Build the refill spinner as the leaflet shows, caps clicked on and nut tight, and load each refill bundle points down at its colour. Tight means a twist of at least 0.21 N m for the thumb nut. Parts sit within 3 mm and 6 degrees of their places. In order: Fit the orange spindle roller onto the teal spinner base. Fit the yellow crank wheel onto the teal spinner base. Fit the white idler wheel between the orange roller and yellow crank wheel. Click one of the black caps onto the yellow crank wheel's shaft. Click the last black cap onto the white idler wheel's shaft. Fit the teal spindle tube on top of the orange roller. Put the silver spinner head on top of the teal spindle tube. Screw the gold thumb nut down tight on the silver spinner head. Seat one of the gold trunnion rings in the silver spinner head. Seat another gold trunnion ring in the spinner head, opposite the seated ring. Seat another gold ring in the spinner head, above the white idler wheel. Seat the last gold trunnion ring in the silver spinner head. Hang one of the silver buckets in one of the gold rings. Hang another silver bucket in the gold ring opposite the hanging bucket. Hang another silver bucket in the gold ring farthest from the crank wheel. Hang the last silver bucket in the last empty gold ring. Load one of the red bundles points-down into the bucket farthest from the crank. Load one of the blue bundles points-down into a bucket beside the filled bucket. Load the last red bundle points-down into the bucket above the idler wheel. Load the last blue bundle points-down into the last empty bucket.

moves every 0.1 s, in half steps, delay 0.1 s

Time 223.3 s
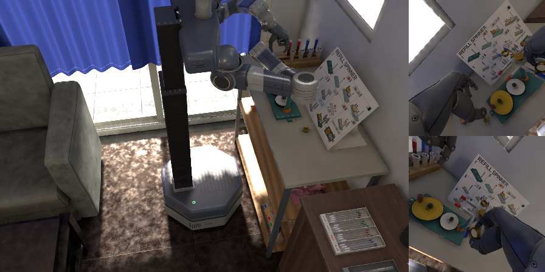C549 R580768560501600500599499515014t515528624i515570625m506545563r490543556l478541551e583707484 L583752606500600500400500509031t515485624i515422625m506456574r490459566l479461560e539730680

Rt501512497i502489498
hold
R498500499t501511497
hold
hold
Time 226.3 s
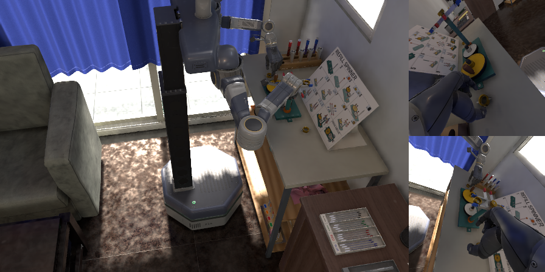C549 R581771532500600500526500596031t515515624i515578625m506544574r490540566l479539560e533719443 L585808637500600499469500595031t515485624i515422625m506456574r490459566l479461560e505756682

R497512470500474500500
R497506482500484500500
hold
hold
hold
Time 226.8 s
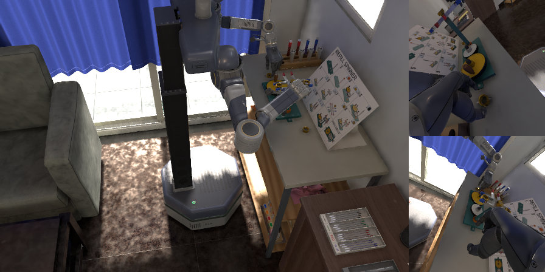C549 R581773528500600501510499599031t515515624i515578625m506544574r490540566l479539560e531723443 L585808637500600500469500595031t515485624i515422625m506456574r490459566l479461560e505756682

hold
L498514499t500495500i500505500
L499526497503500499500
L499526497t500495500
L496518499t500496500i500504500
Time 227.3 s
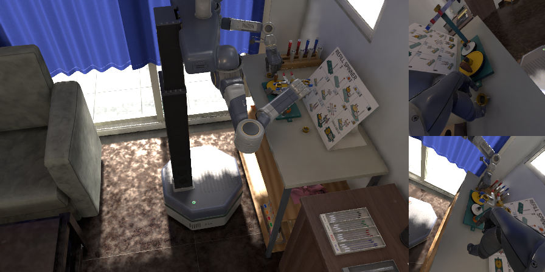C549 R581773528500600501511499599031t515515624i515578625m506544574r490540566l479539560e531723443 L585812637500600501469500595025t515481624i515426625m506456574r490459566l479461560e505758681

L498510499t500496500i500504500
L498502499500500500500t500496500i500504500
Lt500496500i500504500
Lt500495500i500504500
Lt500495500i500504500
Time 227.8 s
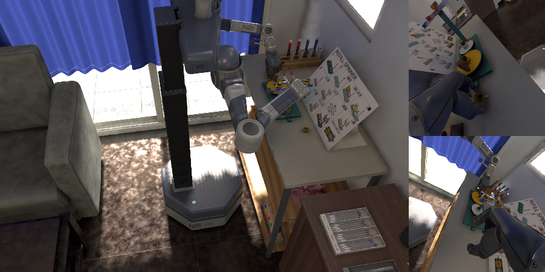C549 R581773528500600501511499599031t515515624i515578625m506544574r490540566l479539560e531723443 L584814637500600501469500595017t515475625i515431625m506456574r490459566l479461560e505759680

Lt500497499i500502499
Lt501490497i501509497m500500498r500500498l500499498
Lt501483495i502517495m500500497r500500497l500500497
L499496502t502481494i503519495m500500497l501500497
L499480502m500500497r500500497l501500497
L498462499m500500497r500500497
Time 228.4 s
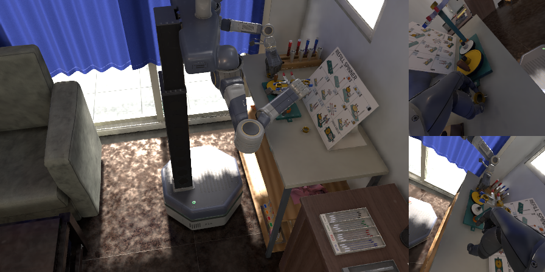C549 R581773528500600501511499599031t515515624i515578625m506544574r490540566l479539560e531723443 L585814637500600501469500595014t515473624i515433625m507456572r490459563l479461557e505759680

L498440493m500500497l500500498e508472515
L500424485i502519494m500500497r500500497l500500498e513464519
L503416472e522466516
L506416454500498500500m500500497r500499497l500499498e532470512
L509422440e544470508
